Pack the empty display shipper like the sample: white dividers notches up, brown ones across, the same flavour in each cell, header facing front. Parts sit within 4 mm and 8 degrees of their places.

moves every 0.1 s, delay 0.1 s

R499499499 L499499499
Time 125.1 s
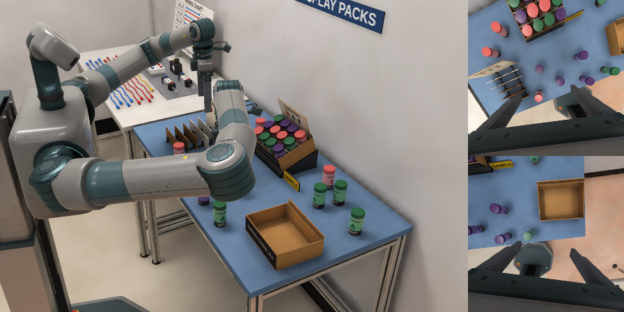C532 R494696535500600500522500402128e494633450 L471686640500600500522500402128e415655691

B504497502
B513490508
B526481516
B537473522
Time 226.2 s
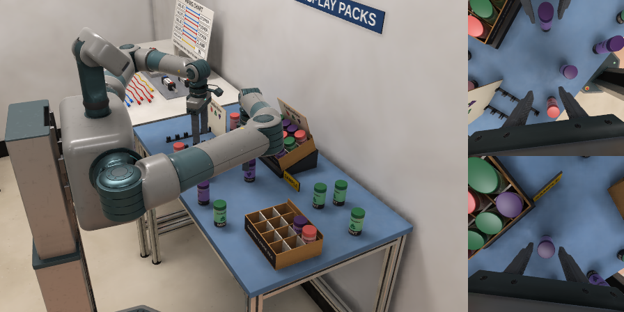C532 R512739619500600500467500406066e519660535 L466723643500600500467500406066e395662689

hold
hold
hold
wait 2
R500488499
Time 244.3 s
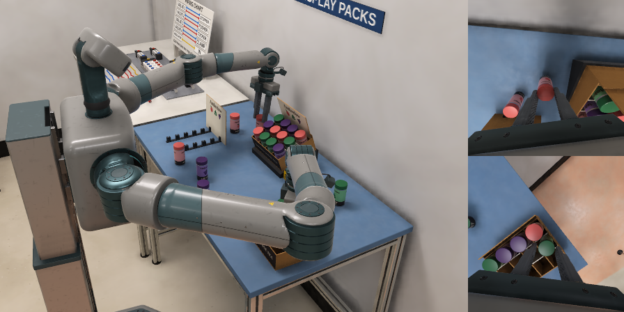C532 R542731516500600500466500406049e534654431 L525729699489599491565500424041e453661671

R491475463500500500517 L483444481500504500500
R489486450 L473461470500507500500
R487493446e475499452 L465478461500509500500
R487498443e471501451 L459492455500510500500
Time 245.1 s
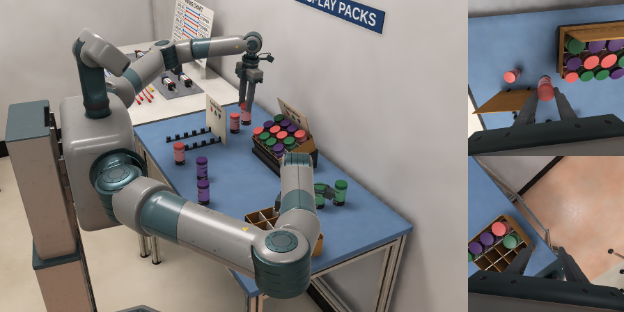C532 R535723483500600501466501406066e513654397 L505711676489599495549501413041e427656684

R487500443 L488500434499512501500
R490500455 L501500433499511501500
R493499468 L511501433499511501500
R496499482 L516501434499511500500e540496484
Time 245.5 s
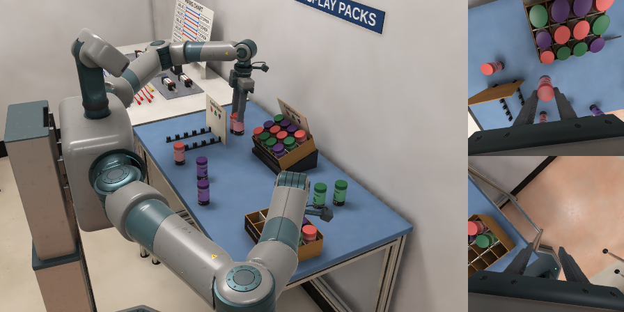C532 R531723463500600501466501406066e499657384 L502711650488599497534501406041e431656682

R498499492 L518501435499511500500
L517499435499510500500
L517499435499510500500
R498499500 L517499435499510499500
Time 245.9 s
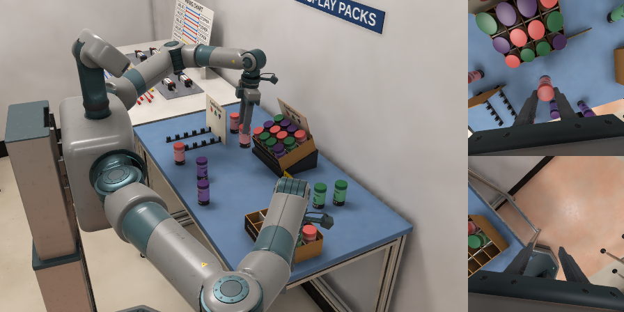C532 R531723461500600500466500406066e498657382 L509711627488599498522500402041e446655675

L517500435500511499500
L517500435500511500500
R499499500 L517499435500511500500e547497463
L517499436499510500500e545495460
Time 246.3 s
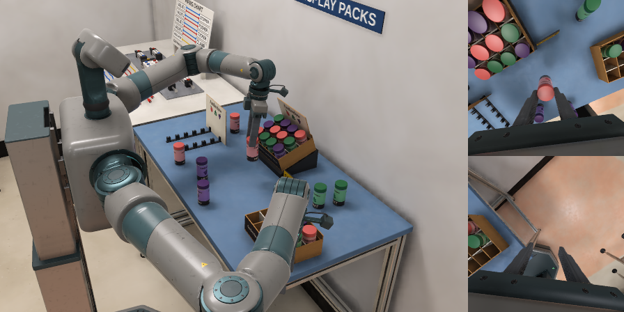C532 R530723461500600500466500406066e497657382 L515711604487599500509501400041e463655663

L516499436499510500500
L516500436499510500500
L516499436500510500500
L517499436500510499500
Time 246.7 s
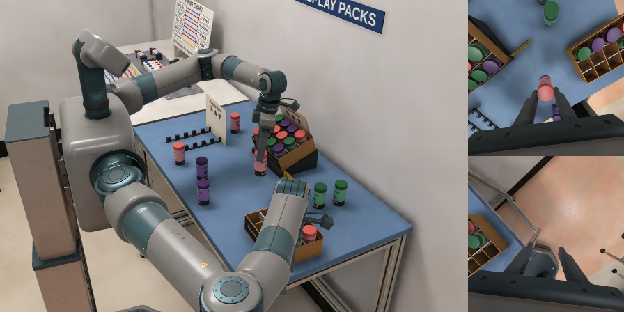C532 R530723461500600500466500406066e497657382 L521711584487599501498500400041e478653648

L517500437500510499500
L517500437499510500500
L516499437499511500500
L516499436499511500500
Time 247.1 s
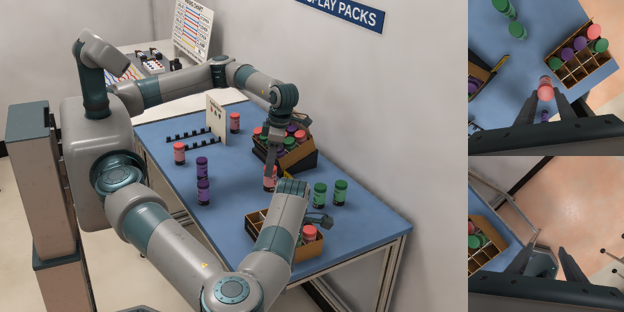C532 R530723461500600500466500406066e498657382 L528711559486599503484500401041e491653628

L516499436500510499500
L516499438500510499500
L515499442500509499500
L512499453499508500500
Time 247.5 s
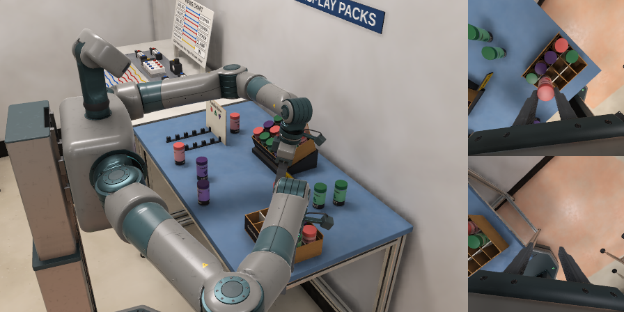C532 R531723461500600500466500406066e498657383 L533711539486599504473500404041e498653606

L509499466499505500500
L505499482499503499500
hold
L499499499
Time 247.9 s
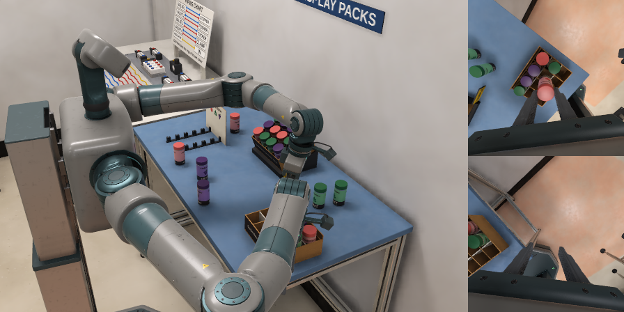C532 R531723461500600500466500406066e498657383 L537711527487599505467500406041e500653596

hold
hold
hold
hold
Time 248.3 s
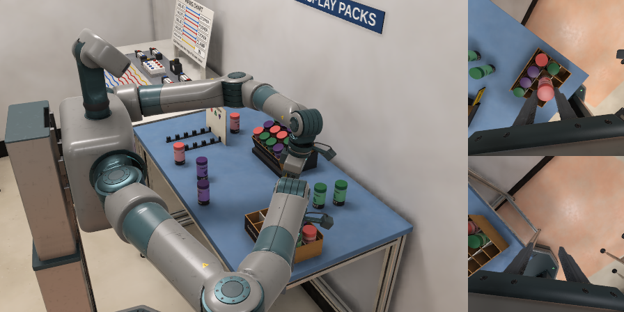C532 R530723461500600500466500406066e498657383 L537712527487599504467500406041e500653596

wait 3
R498498502 L499499502
hold
L498499502
hold
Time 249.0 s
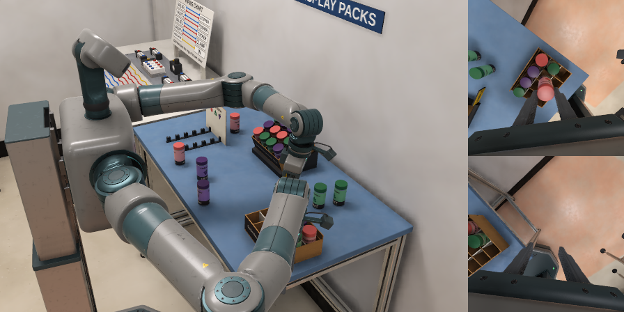C532 R530723461500600500466500406066e498657383 L537712527487599504467500406041e500653596

R499499501
hold
hold
L499505501
L498514501
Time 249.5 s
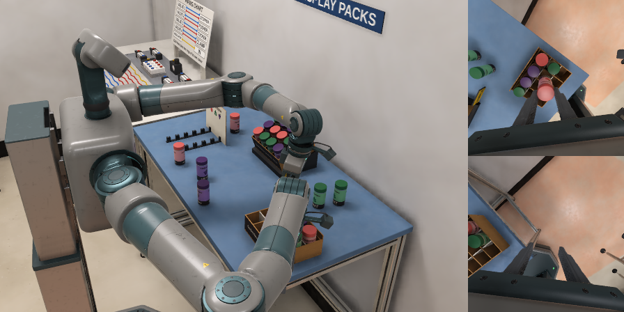C532 R530723461500600500466500406066e498657383 L537712528487599504467500406041e500653597

L498524501
L498530500
L499533500500500500500
L498534500
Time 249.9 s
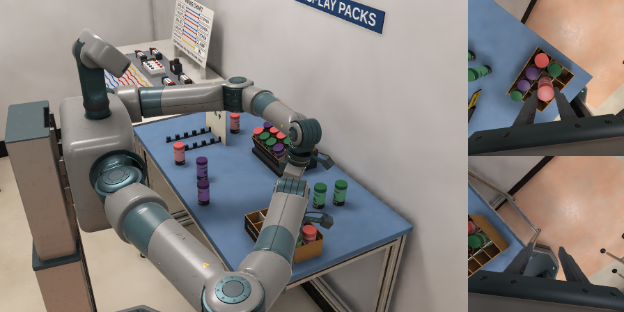C532 R530723461500600500466500406066e498657383 L536724528486599505467500406041e500659597

L499534501
L498533500
L499528501
L499519500
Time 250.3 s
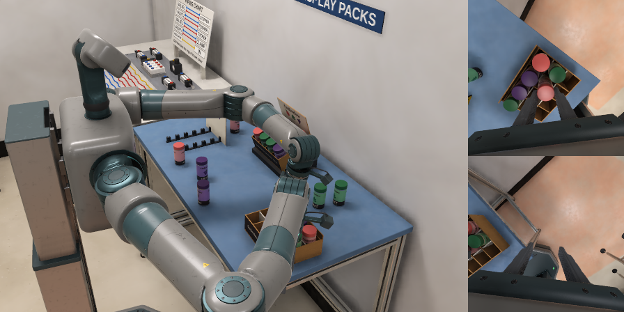C532 R530723461500600500466500406066e498657383 L536734527486599505467500406041e500666597

L499510501
L498504501500500500515
L498501501500500500508
hold
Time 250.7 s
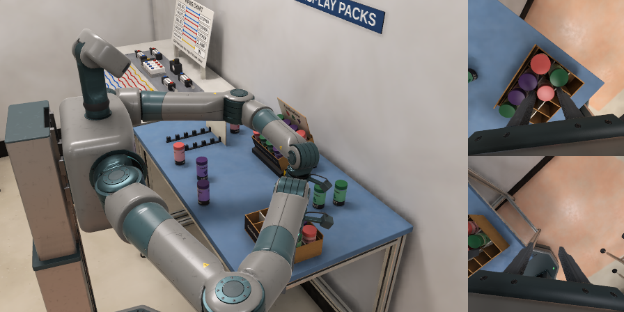C532 R530723461500600500466500406066e498657383 L536737528486599505467500406054e500668597

hold
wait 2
L499490500
R498499502 L499480501
R494499509 L498467503
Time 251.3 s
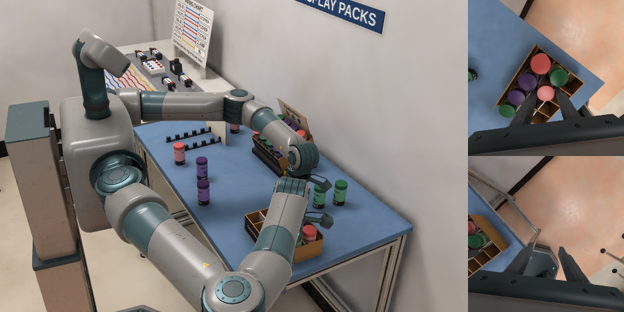C532 R530723461500600500466500406066e498657383 L537734527486599505467500406049e500666597

R489499519 L496461510500499499500
R482499535e526493522 L493465527500496499500
R476500549e537489534 L489474546501493499517
R471500558 L487483560501490499500
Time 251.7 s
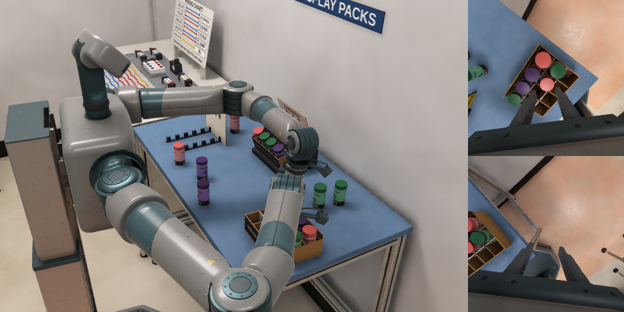C532 R527723469500600500466500406066e506655389 L535724533488599505469501405049e499659605

R469500561 L485487564501490499500e482491558
R469500560 L485488565501489499500e478491559
R468500559 L485488563501490499500
R468500559 L485489563501490499500
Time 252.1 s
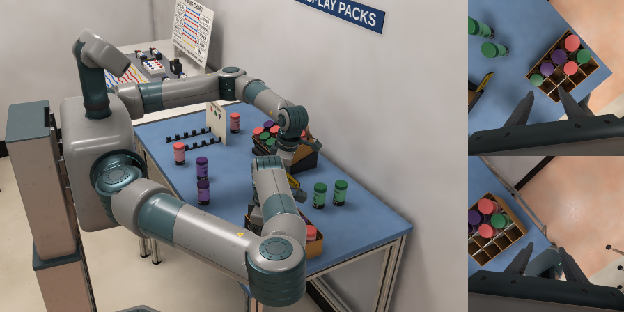C532 R515724493500600500466500406066e522651409 L530719558489599504483502401066e491656627

R469500560e539494572 L485488564501490499500
R469500560e534493577 L485489565501489499500
R469500560e529495578 L484489565501489499500
R468501560e523496581 L484489564500490499500
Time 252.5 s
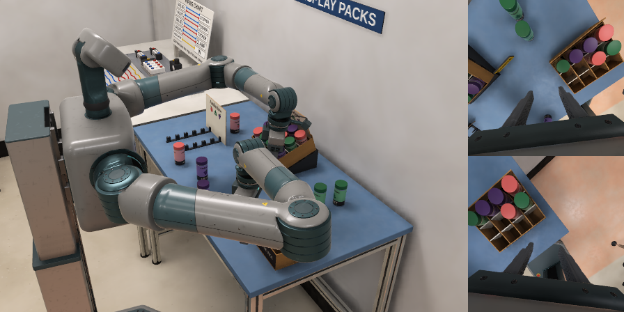C532 R505724514500600500466500406066e535649436 L525715580491599503496503400066e480654645

R469500560e517496581 L485488564500490499500
R469500560 L485489564501490499500
R469500560 L485490564501489499500
R469501559 L485491564501489498500
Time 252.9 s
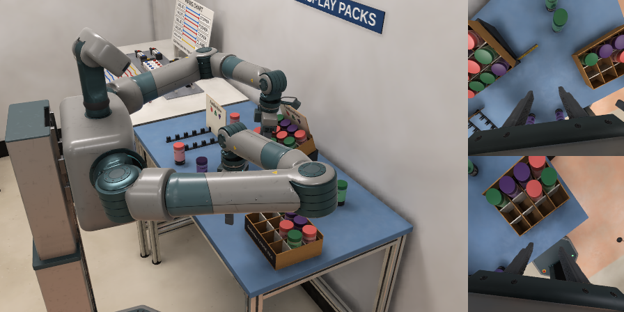C532 R496724532500600500466500406066e540647466 L521712600492600502507503400066e466653661

R469501559e496502575 L485493564501489498500
R469501559e491501573 L485497564501490498500
R469500559e487500570 L485501563501490499500
R470500559e483501567 L485505563501490499500
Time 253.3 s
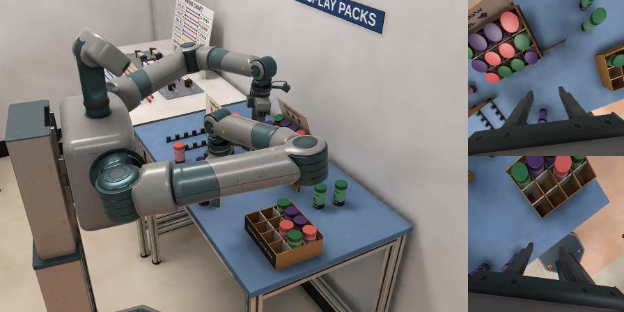C532 R484725556500600499466499406066e538647493 L516710626494600502521503402066e450653673

R471500558 L486509563501489499500
R472500555 L486510563501489499500
R474500551 L486510562500489498500
R479500539 L486510561501490498500e464504515
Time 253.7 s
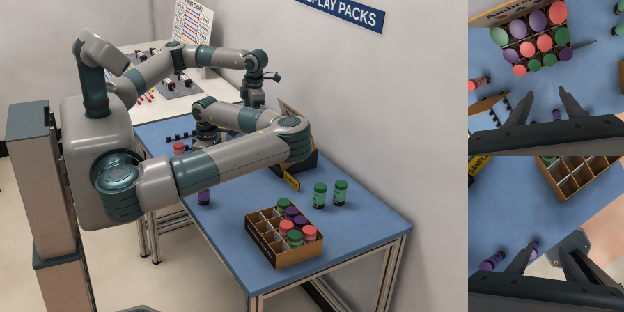C532 R474725577500600499466499406066e530648515 L511714649495600501534503406066e436656680

R486500526 L486510562501490498500
R492500512 L486510562501490499500
R497499504 L486510562500490499500
L486511562501490499500
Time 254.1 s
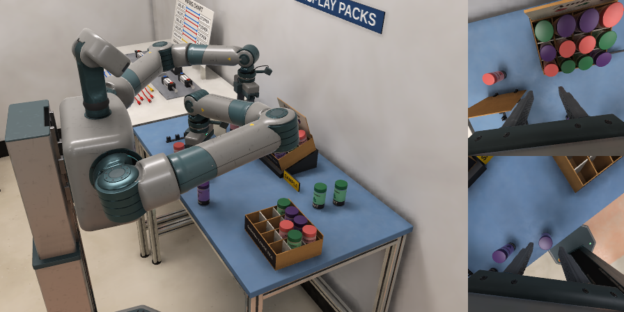C532 R470726584500600500466500406066e527648521 L506718671496600500545502411066e425658685

L485511562501489498500
L485511562501489498500
L485510562501489498500
L486509559501490499500
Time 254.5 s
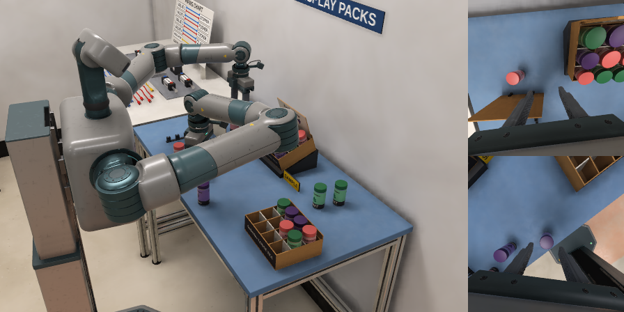C532 R470726584500600500466500406066e527648521 L502722691498600500555501417066e417660687

L487508555501491499500
L490507542501493499500e500501501
L494504529501495499500e502500500
L497501514e503500499
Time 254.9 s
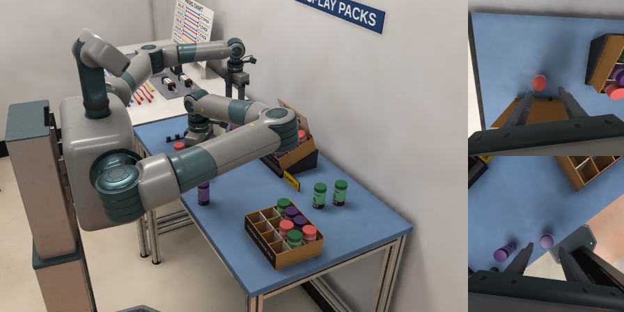C532 R470725584500600500466500406066e527648521 L498725710499600499564500423066e416661687

Le503501499
hold
hold
hold
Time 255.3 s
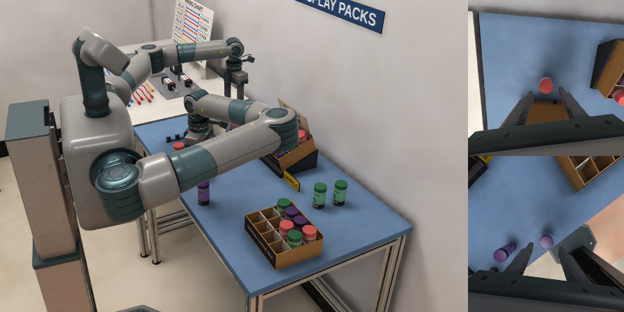C532 R470726584500600500466500406066e527648521 L497726712499600500565500424066e416661687

hold
R500500497 L500498497
L500498496
hold
hold
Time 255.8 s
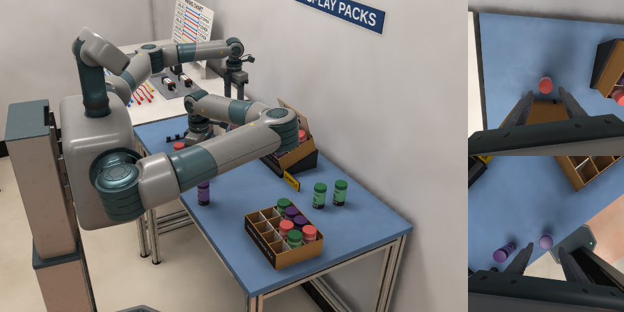C532 R470726583500600500466500406066e527648521 L498726711499600500565500424066e416661687

hold
R500506499
R500514499499499500500
R500524499
R500530499
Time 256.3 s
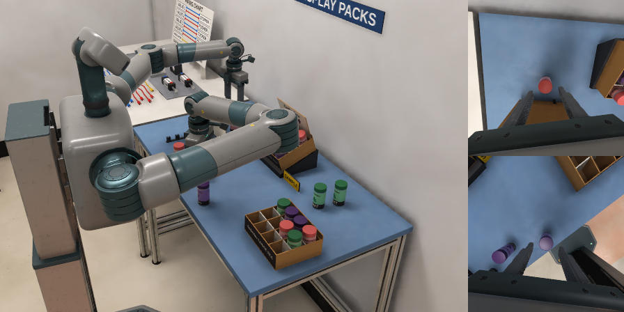C532 R470729583500600500467500406066e527651522 L498726711500600500565500424066e416661687

R499528498
R499520498
R499510498
hold
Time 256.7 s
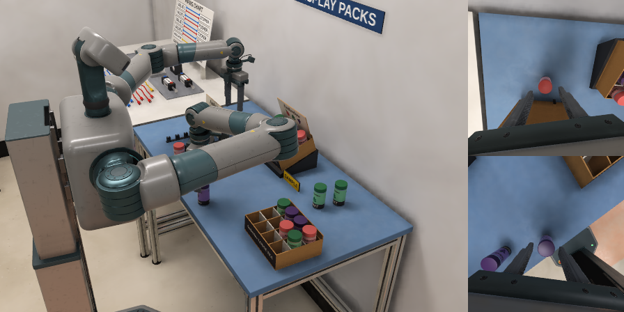C532 R470738583500600499467499406066e527657522 L498726711499600500565500424066e416661687

hold
R500499499501500500467
hold
hold
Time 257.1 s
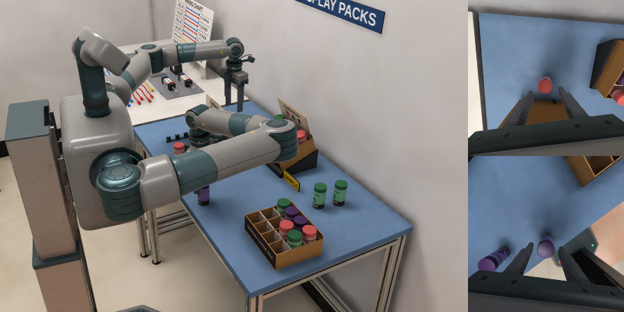C532 R470739583500600500467500406044e527657522 L498726711500600500565500424066e416661687

hold
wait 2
R499489499
R499477499
R499458499
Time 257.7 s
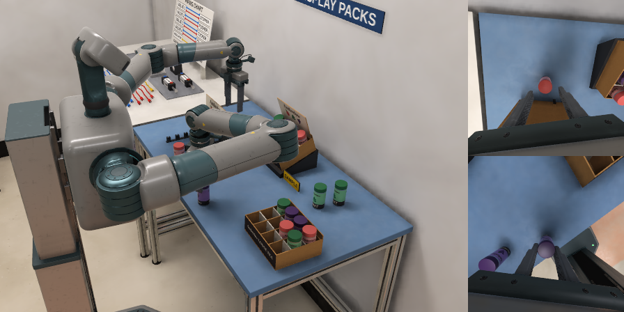C532 R470736583500600500467500406041e527655522 L498726711499600500565500424066e416661687

R501445497
R508440489
R516445478
R528463464
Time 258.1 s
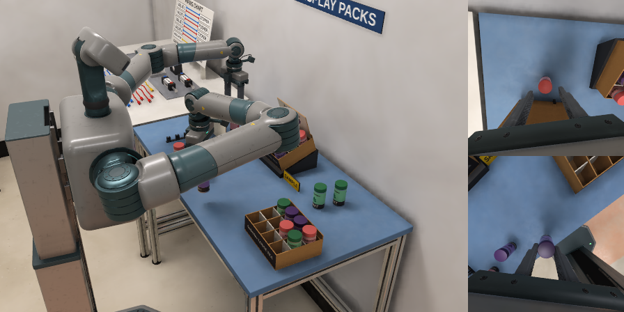C532 R472719582500600500467500406041e529643516 L498726711500600500565500424066e416661687

R536481454e521489444
R542494447
R543499445
R543500445
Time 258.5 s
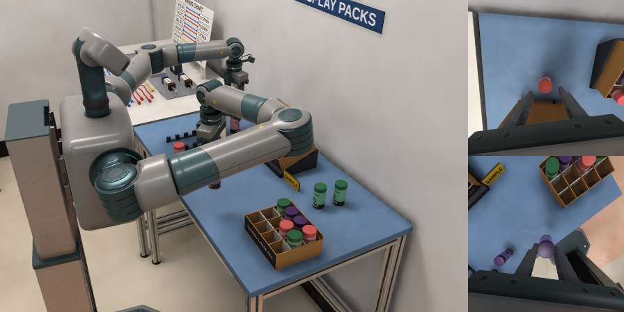C532 R485712566500600501467501406041e536641494 L498726711499600500565500424066e416661687

R543500446
R543500446
R543500446e503506431
R543500446e499505430
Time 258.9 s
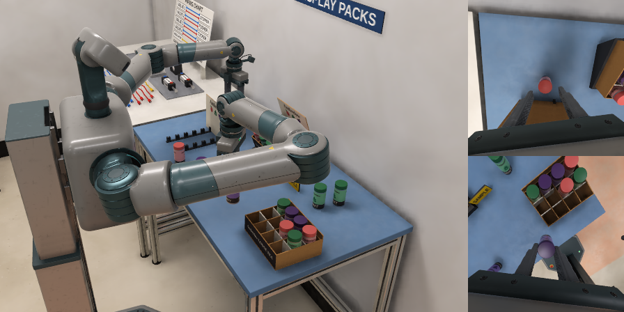C532 R500712547499600501467500406041e540644468 L498726711500600500565500424066e416661687

R543499446
R543499446
R542499446
R541500448
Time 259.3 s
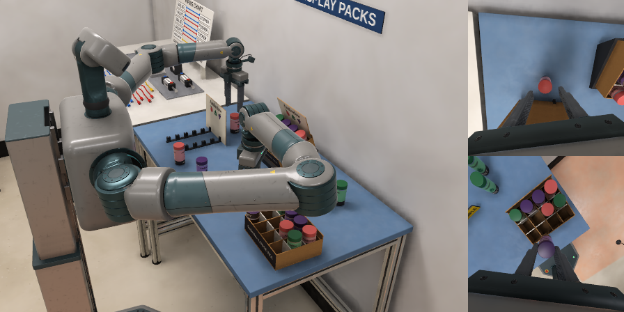C532 R516712529499600500467500406041e537647443 L498726711499600500565500424066e416661687

R538500451e484507448
R530500462e487505463
R520499473e490501475
R510499486
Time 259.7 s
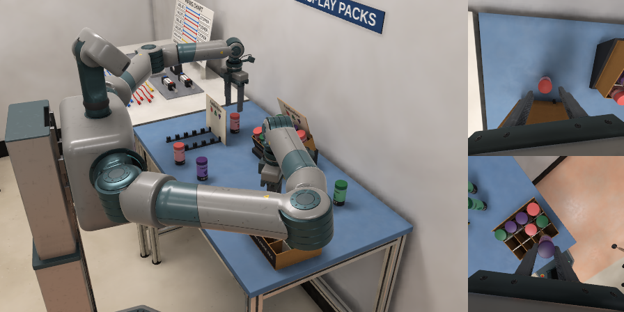C532 R528712513499600500467500406041e532649427 L498725711500600500565500424066e416661687

hold
R500499498
hold
hold
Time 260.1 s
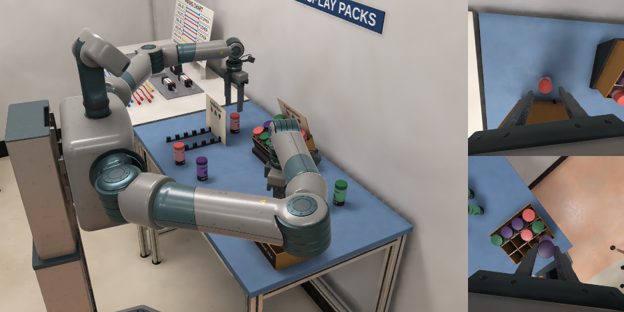C532 R530712511500600500467500406041e531648426 L498726711499600500565500424066e416661687

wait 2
R501507499500501500500 L499505499
R503517499 L499513500
R502527499 L499524500
R501533499 L499531500
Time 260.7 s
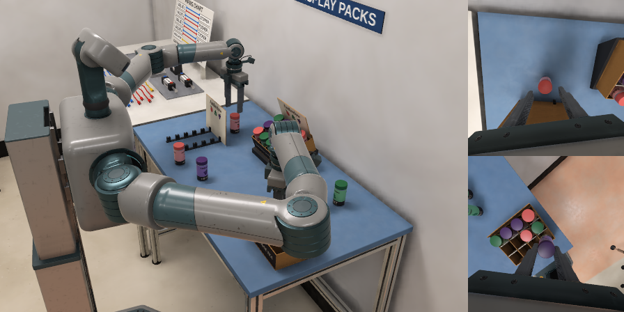C532 R531716511499600500466499406041e532651426 L498728711500600500565500424066e416663687

R500534499 L499528499
R499534498 L499520499
R499534498 L500509499500500499500
R499533499 L499503498
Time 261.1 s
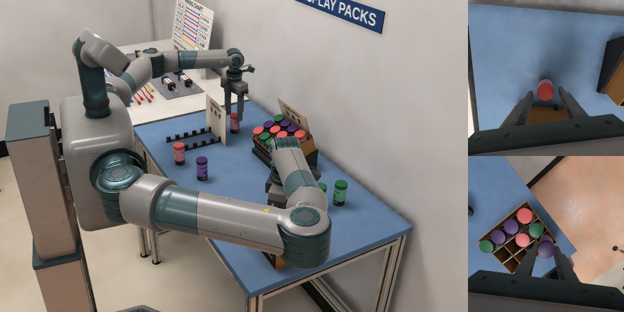C532 R531728511499600500466499406041e532659426 L498738712499600500565500424066e416666687

R500526499
R499518499
hold
R499503499
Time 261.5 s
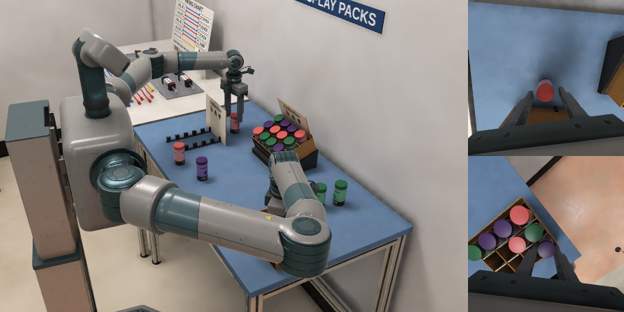C532 R531738511500600500466500406041e532663426 L498739711500600500565500424066e416666687

hold
hold
R500500499500500500514 L500499499500500500467
R500500499500500500508e501497502
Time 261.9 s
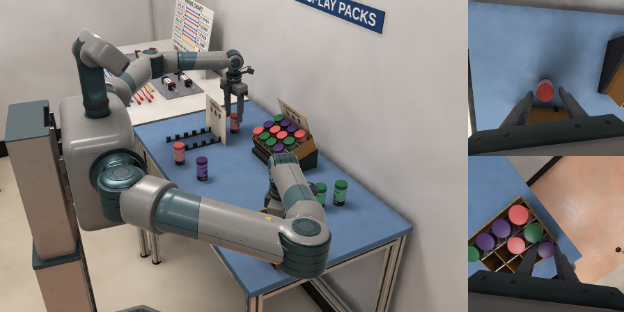C532 R531738511500600499466499406054e533663426 L498739711500600500565500424051e416666687

hold
R499499499
hold
hold
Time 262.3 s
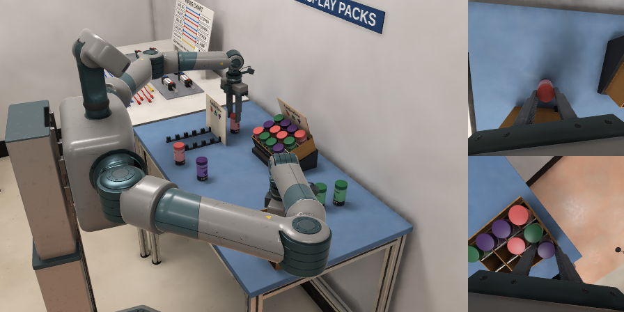C532 R531738511500600499466499406049e533662426 L498739711500600500565500424041e416666687

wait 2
R499490499 L499488499e504493500
R499480499 L499476499
R500468499 L499457499
R503463500 L499444497
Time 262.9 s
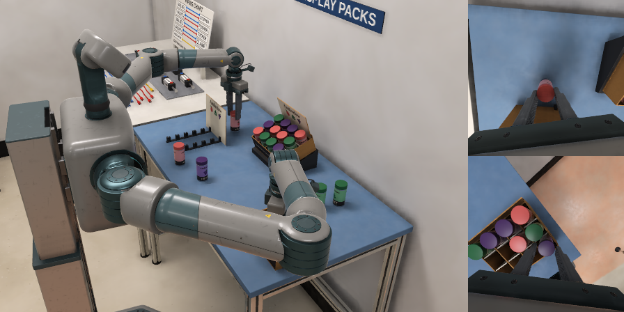C532 R531732511500600499466499406049e532660426 L498732711500600500565500424041e415663687

R519467505 L501439487500502500500
R538476511500500500517e506488516 L502444474500504500500
R553487517e509493523 L505462456500507501500
R560494519e510495527 L507480443500510501500
